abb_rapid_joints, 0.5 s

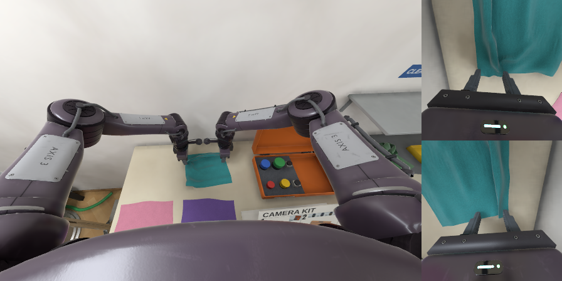R joints 84 11 -127 69 -52 7 62, 517 -91 31, 0 0 -100, 100 1 0, 50. L joints 84 16 -126 73 -52 5 61, 514 118 32, 0 0 -100, -100 -1 0, 50. Torso joints 833. Base. Head -3 54. Camera 132 -3 734, 58 -3 -82, -5 -100 0
T_ROB_R: MoveAbsJ [83.8,10.8,-127.3,69.2,-51.8,6.6,62.3], vmax, fine, tool0;
T_ROB_R: g_MoveTo 50.3;
T_ROB_L: MoveAbsJ [83.9,16.2,-126.1,72.7,-51.7,4.6,60.5], vmax, fine, tool0;
T_ROB_L: g_MoveTo 49.8;
Set_torso [833.1];
Set_base [0.0,0.0,0.0];
Set_head [-2.9,54.4];

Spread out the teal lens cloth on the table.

T_ROB_R: MoveAbsJ [89.6,17.9,-125.0,79.9,-55.0,5.3,63.6], vmax, fine, tool0;
T_ROB_L: MoveAbsJ [89.7,24.0,-124.7,83.9,-55.0,3.0,61.5], vmax, fine, tool0;
Set_head [-2.8,54.4];
